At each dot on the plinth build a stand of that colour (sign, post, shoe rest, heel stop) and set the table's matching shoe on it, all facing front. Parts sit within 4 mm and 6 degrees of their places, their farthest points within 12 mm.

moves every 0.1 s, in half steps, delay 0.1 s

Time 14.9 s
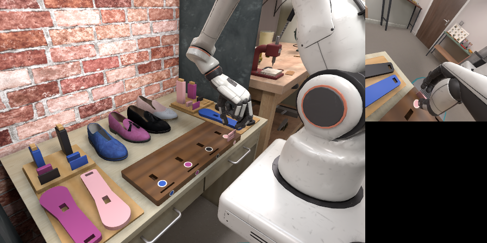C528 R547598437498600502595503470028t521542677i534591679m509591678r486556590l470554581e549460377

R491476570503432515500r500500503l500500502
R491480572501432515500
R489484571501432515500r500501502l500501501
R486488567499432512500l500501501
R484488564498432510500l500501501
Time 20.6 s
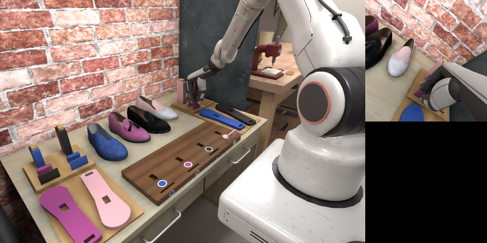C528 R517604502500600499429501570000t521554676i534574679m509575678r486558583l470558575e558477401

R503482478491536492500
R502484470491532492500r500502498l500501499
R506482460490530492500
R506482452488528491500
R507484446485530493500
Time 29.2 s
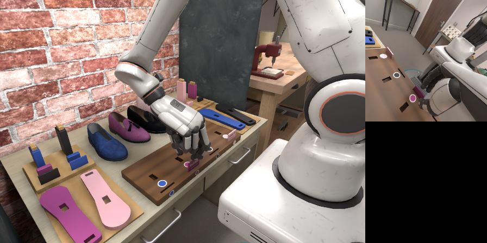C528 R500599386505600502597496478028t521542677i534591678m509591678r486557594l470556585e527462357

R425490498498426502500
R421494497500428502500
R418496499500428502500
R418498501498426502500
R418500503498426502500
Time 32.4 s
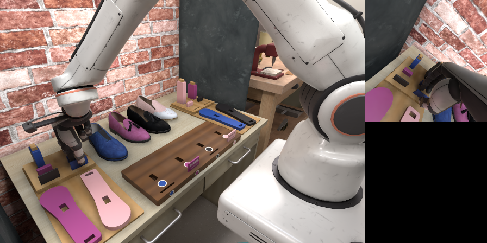C528 R414607389504600505430499572017t521547677i534585678m509587678r486557594l470556585e511472350

R502504500500500500500i500493499m500495500
Rt500505500i499493499m500495500
Rt500505500i500494500m500495500
Rt500505500i500496500m500495500
Rt500500499i500501499m500495500
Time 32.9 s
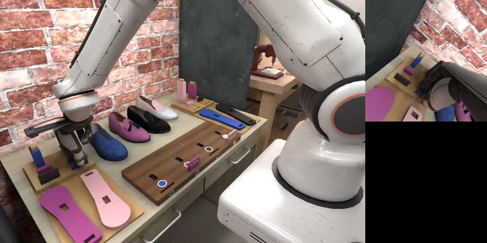C528 R414608389504600505430499572003t522553677i534576679m509579678r486557594l470556585e510473350

Rt500502499i499499499m500498500
Rt500510497i498493498m500498498r500500498l500500498
Rt501518495i498490498m499495497r500500496l500500496
Rt502522492i497488496m499492495r500500496l501500496
Rt502521493r500500496l501501496
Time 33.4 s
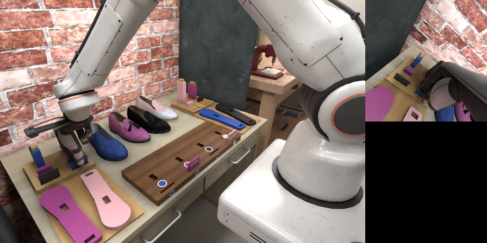C528 R414608389504600505430499572000t521555677i534576679m509577678r486557591l470556582e510473350

Ri497488495r500500496l501501496
Rr500500496
R504486501r500501496l500501497
R502468500r500501496l500501497
R506464501498520498500
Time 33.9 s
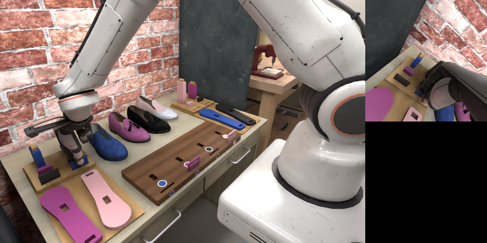C528 R414607389504600505430499572000t521555677i534575679m509577677r486558585l470557577e512471350

R511476498497548495500r499501496l500501497
R522486492495564493500
R539490490493570492500
R556492487493570494500r500502499l500501499
R567494484493572494500
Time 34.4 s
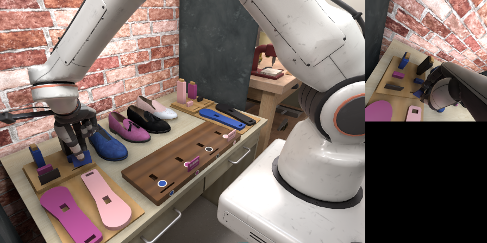C528 R420602387508600496473505596000t521556677i534575678m509577677r486558581l469559573e510472346

R572496479491572494500
R574496479491572496500r499502499
R576496481491572496500
R576496481490572498500
R574494479490572500500
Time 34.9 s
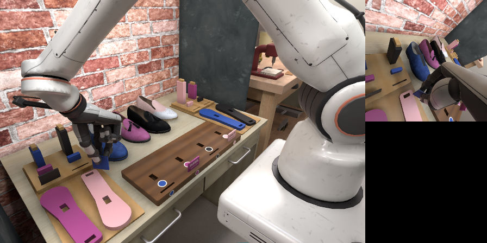C528 R439601381502599484539514591000t521556677i534575678m509577677r485561579l469560573e512471346

R572492479490574500500
R574494479490574500500
R574494479491574502500
R574494477491572504500
R575494475493572505500
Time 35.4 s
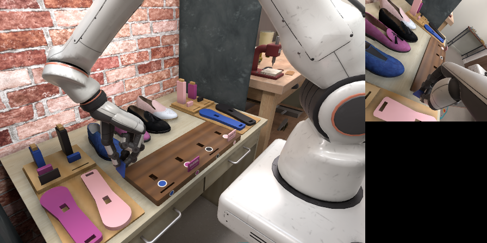C528 R457599375485597481587522544000t521556677i534575678m509577677r485561579l469560573e520465349

R577496475493572505500
R579500476495572505500
R581502474494574507500
R577506473496574507500
R575508475498570508500
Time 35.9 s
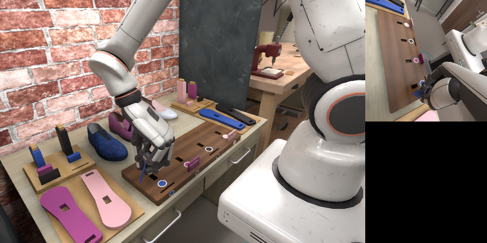C528 R476600368468594493593530479000t521556677i534575678m509577677r485561579l469560573e536456349

R571510474499566506500
R558508480499554506500
R540506486499538504500
R524504493500522502500
hold
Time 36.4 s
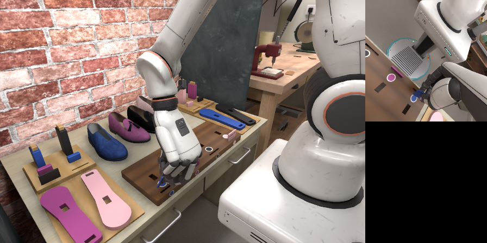C528 R490602363463592511570535438000t521556677i534575678m509577677r485561579l469560573e548451347

hold
hold
hold
hold
R500500500
hold
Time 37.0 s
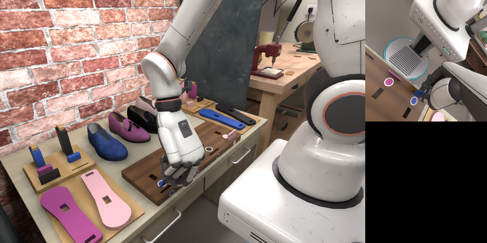C528 R491602363463592511569535436000t521556677i534575678m509577677r485561579l469560573e548451347

hold
hold
R502502498498502500500
R502506498497506497500
R502508498497508497500
R502506500498508498500
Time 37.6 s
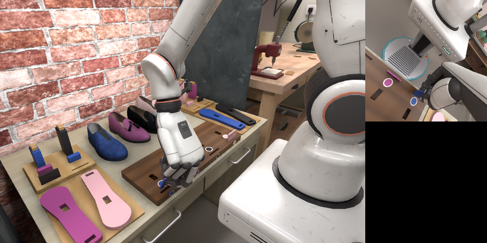C528 R491604363465593511567533434000t521556677i534575678m509577677r485561579l469560573e546452348

R504506499498506500500
R507506497
R507506497498500500500
R504502499498500498500
R499500504492500490500
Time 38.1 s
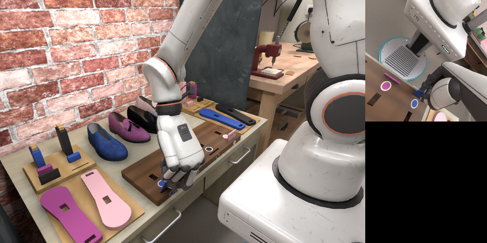C528 R492605362466594510566531431000t521556677i534575678m509577677r485561579l469560573e545453349

R494498509485500483500
R491500514482500480500
R491500514482500480500
R491502512483500482500
R492504510487500483500
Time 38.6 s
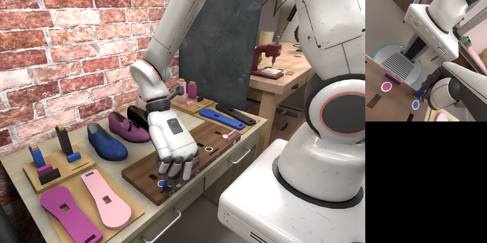C528 R491605364482598497569510428000t521556677i534575678m509577677r485561579l469560572e532459357

R492506507493500484500
R492508500499500485500
R493510496503500486500
R495510497506500489500t504520493m499491496
R497508495506500493500
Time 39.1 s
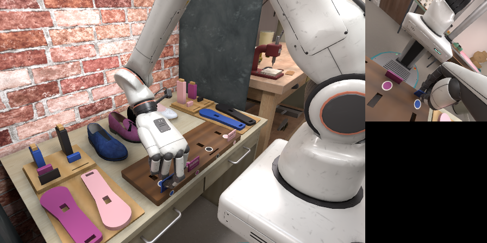C528 R489608365496600493569498428000t521556677i534575678m509577677r485561579l469560573e523465360

R498504498504500499500
hold
hold
R502502500500500500500t503517494i497490496m500492496
R502504500t501507498i499496499m500497499
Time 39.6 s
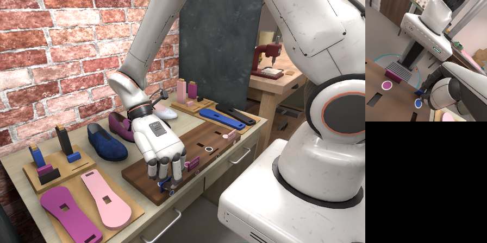C528 R488608365498600496569498428000t521556677i534575678m508577677r485561579l469560573e522466359

Rt500499500i500501500m500501500
Rt500499500i500501500
Rt500499500i500502500m500502500
Rt500498500i500502500m500502500
Rt501500500i500501500m500501500
